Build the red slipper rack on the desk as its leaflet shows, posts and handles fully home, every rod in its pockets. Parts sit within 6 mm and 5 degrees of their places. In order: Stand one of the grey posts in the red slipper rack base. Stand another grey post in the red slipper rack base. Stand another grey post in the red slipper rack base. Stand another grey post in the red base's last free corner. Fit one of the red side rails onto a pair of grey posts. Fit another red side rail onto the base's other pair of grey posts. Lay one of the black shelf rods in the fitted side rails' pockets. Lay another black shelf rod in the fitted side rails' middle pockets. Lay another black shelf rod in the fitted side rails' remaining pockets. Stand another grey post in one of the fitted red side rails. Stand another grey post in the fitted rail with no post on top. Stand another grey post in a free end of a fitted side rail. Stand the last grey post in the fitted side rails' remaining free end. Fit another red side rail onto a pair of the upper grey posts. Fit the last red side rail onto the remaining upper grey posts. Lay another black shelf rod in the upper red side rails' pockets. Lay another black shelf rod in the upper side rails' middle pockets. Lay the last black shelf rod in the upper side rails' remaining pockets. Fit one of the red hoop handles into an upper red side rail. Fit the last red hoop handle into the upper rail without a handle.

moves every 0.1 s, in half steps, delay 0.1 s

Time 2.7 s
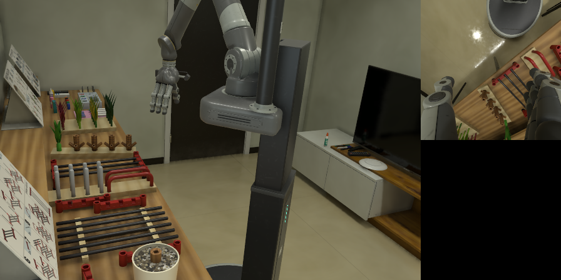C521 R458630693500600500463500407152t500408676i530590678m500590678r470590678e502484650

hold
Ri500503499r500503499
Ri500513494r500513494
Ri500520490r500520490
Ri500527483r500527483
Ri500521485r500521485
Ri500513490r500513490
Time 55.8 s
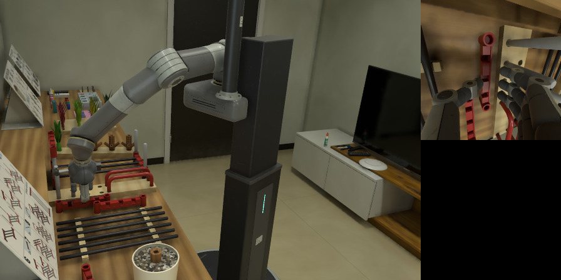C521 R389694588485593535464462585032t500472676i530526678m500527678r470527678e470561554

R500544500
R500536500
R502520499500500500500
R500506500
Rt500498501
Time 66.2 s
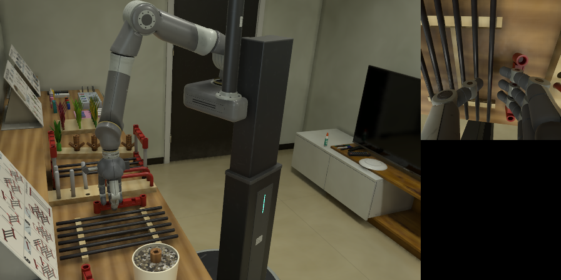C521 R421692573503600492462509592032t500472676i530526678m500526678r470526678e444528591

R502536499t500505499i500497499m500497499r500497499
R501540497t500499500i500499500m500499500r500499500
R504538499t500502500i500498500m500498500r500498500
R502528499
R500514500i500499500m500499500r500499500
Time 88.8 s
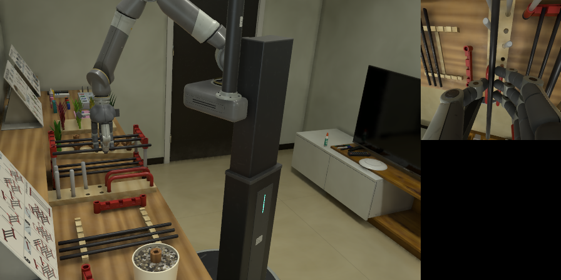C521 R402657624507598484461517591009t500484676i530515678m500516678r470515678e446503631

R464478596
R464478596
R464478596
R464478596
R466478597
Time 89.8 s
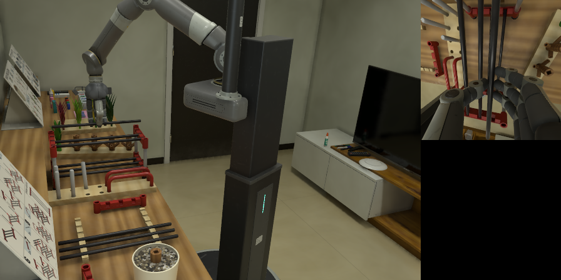C521 R383651674507598484461518590009t500484676i530515678m500516678r470515678e443512656

R500522500
hold
R500500500
hold
R499502498
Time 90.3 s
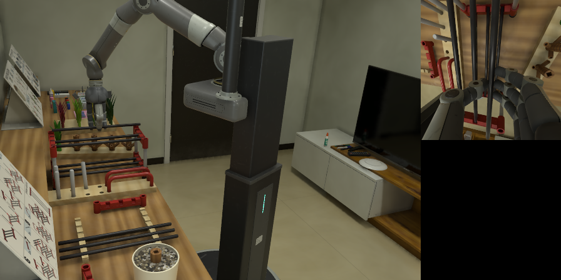C521 R382655675507598484461517591009t500484676i530515678m500516678r470515678e441516658

R496510495
R492522494
R492528494
R496526495
R499524498
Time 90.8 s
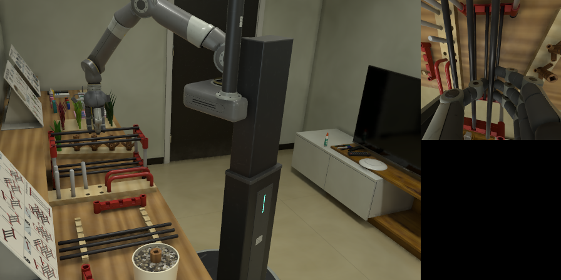C521 R381660674507598484461517591009t500484676i530515678m500516678r470515678e439520658

R500524500
R500514500
R500504500
hold
hold
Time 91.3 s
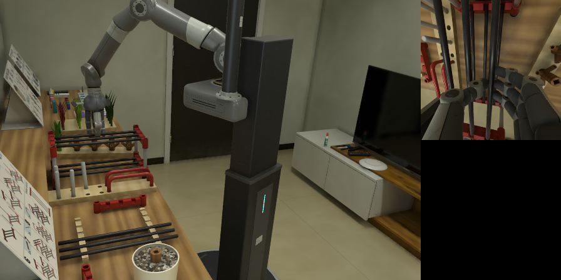C521 R381664674507598484461517591009t500484676i530515678m500515678r470515678e438523658

Rt500507498i500496499m500497499
R500502500t500502500i500499500m500499500r500498500
Rt500499500i500501500m500501500r500501500
R502500499t500498500i500502500m500502500r500503500
R502496499t500497500i500504500m500504500r500504500
R500492500t500496500i500504500m500505500r500505500
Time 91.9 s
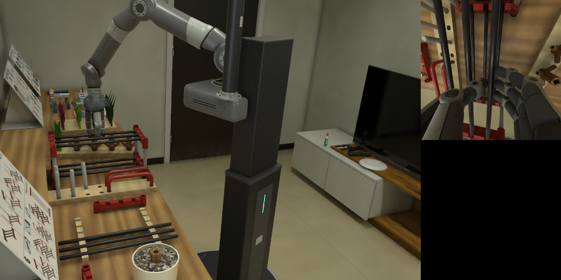C521 R381664674507598484461517591012t500482676i530517678m500517678r470517678e438523658

R500482500t500495500i500504500
R501472502
R499468504
R497472505
R499484503
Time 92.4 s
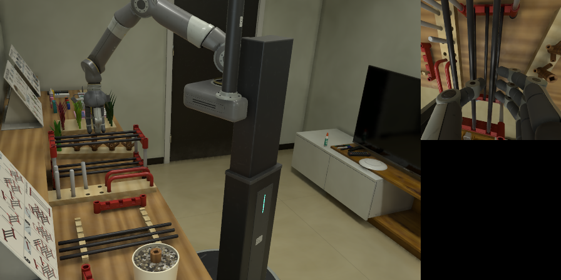C521 R381658674506599484461517591022t500477676i530522678m500522678r470521678e439519658

hold
hold
Rt500499500i500501500r500501500
Rt500490503i500515504m500510503r500515504
Rt500470507i500547505m500532507r500547505
Rt500446504i500576493m500548504r500576493
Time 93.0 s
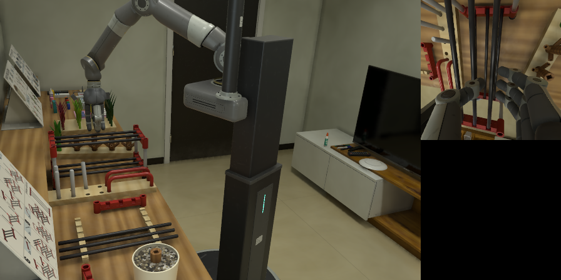C521 R381656674507598484461517591026t500474677i530525679m500524679r470525679e440518657

Rt500446498i500580477m500555497r500580477
Rt500459493i500555475m500539494r500555475
Rt500477493m500521494r500527483
Ri500511491m500507497r500511492
Rr500505496
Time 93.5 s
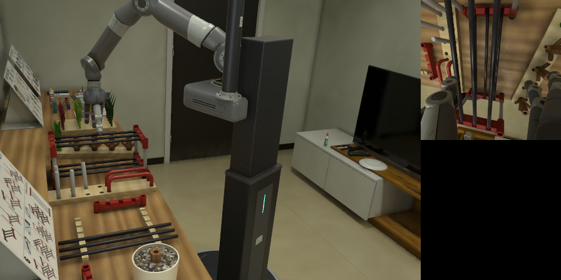C521 R381656674507598484461517591152t500413678i530620661m500588679r470620661e440518657

R500498500t500501499m500497500
R499486492t500510499m500488500
R500476479501500502500t500510499
R498482450502500506500t500510499m500490499
R496496422502500508500t500508499m500490499
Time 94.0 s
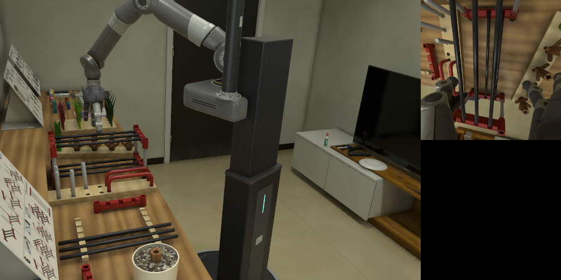C521 R380654672506599484461517591139t500417676i530625657m500580679r470625657e441515656

R494504405502500508500t500507500m500489500
R493504401503502510500t500507500m500488500
R496506403502502512500t500507500m500488500
R496504403502500512500t500507500m500488500
R493504401502500512500t500508500m500488500
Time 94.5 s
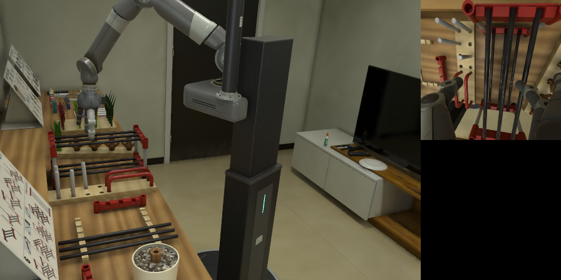C521 R379654648497599486461511591111t500428676i530625657m500562678r470625657e442509643

R493504399502500512500t500508500m500488500
R495506401504502511500t500509500m500488500
R495506401504502511500t500509500m500488500
R493506401502500512500t500510499m500488500
R494508403501500510500t500510500m500488500
